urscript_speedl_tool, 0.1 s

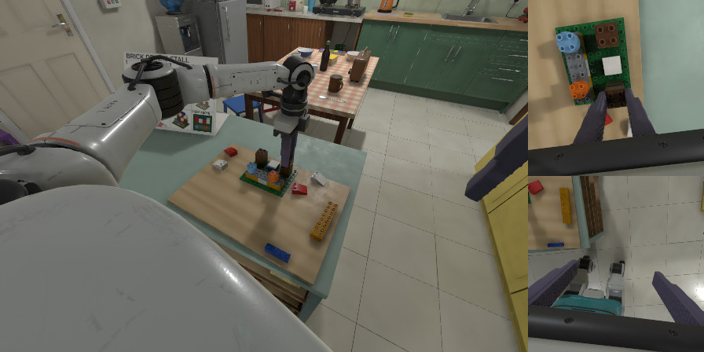R 256 143 84, 0 100 0, 75 0 -66, 128. L 75 430 500, 0 100 0, 48 0 88, 31. Base. Head 41 45. Camera 513, 0 71 70, 100 0 0

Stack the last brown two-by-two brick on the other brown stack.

speedl(in_tool([0.000, 0.000, 0.000, 0.00, 0.00, 0.00]), a=5) # right
rq_move(0) # right
speedl(in_tool([-0.004, 0.006, 0.006, 0.00, 0.00, 0.00]), a=5) # left
rq_move(216) # left
set_base([0.000, 0.000, 0.00])
set_head([0.00, 0.00])
